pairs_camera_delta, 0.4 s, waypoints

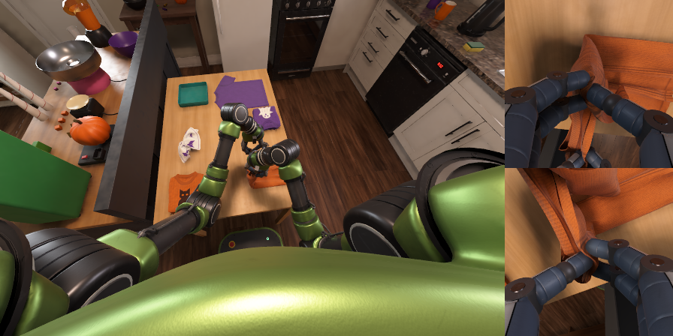R 16 18 735, -7 38 92, 97 26 -3, 0, tips 0 -5 141, 12 6 144, -12 7 144. L -2 -79 783, -4 52 85, 99 -11 12, 0, tips 0 6 141, 12 -8 144, -12 -6 144. Base. Camera 822, 0 -44 -90

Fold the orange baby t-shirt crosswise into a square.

R: position x=+55 y=+2 z=+24 rotation rx=-0.5 ry=-2.5 rz=+1.2 thumb thumb_x=+0 thumb_y=+20 thumb_z=-12 index index_x=+0 index_y=-16 index_z=-8 middle middle_x=+0 middle_y=-18 middle_z=-9 | L: position x=+55 y=+2 z=+23 rotation rx=-0.2 ry=-2.5 rz=+1.2 thumb thumb_x=+0 thumb_y=-19 thumb_z=-11 index index_x=+0 index_y=+17 index_z=-8 middle middle_x=+0 middle_y=+16 middle_z=-8 | base forward=+0 left=+0 turn_left=+0.0
